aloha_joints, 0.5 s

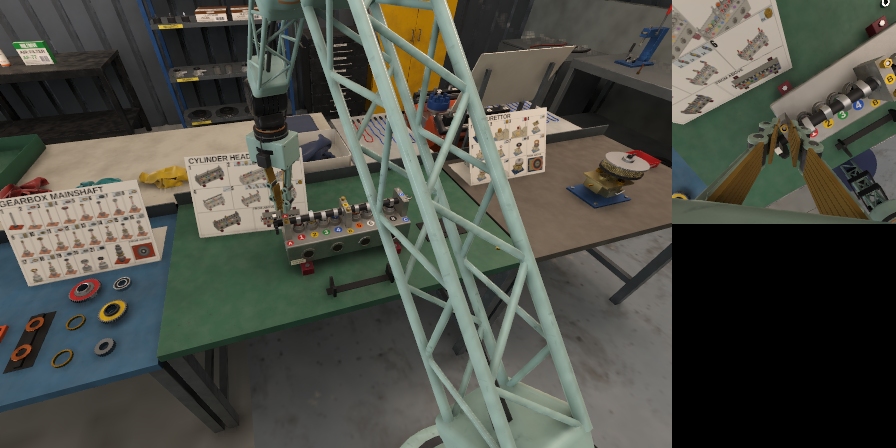R joints -11 41 98 0 41 -129, 819 148 1015, 0 0 -100, -65 -76 0, 19. Torso joints 186. Base. Head -16 43. Camera 59 187 1621, 70 -20 -68, -28 -96 0
[-0.185, 0.711, 1.710, 0.003, 0.720, -2.245, 0.11, 0.186, 0.000, 0.000, 0.000, -0.279, 0.752]

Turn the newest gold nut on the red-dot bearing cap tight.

[-0.185, 0.710, 1.711, 0.002, 0.720, -2.575, 0.00, 0.186, 0.000, 0.000, 0.000, -0.279, 0.753]
